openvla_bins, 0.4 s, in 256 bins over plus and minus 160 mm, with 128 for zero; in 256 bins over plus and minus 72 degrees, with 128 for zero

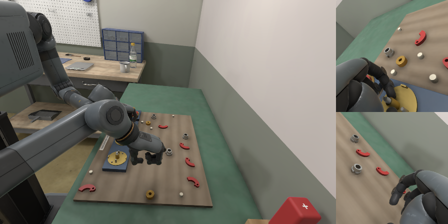R -64 158 521, -9 86 50, 95 -7 29, 16, tips 17 24 108, 26 69 109, 6 44 75, -13 40 66. L -196 61 803, -7 84 55, -57 42 -71, 5, tips 17 -30 107, 25 -58 109, 6 -45 64, -14 -43 57. Base. Camera 512, 10 -86 -51

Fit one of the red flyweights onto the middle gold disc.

215 168 152 127 140 134 43 128 128 128 128 128 128 128 128 128 128 128 128 132 105 117 128 131 130 33 128 130 128 129 122 128 128 129 134 128 130 134 128 128 128
